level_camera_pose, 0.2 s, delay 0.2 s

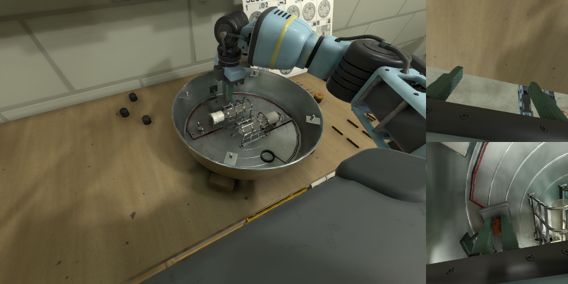R 49 380 506, 1 100 0, 43 0 -90, 14. L -465 265 -58, 1 100 0, 90 -1 43, 110. Base. Head -26 52. Camera 414, 0 78 62, 100 0 0
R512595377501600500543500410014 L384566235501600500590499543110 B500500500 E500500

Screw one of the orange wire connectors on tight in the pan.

R512595377500600500452500412000
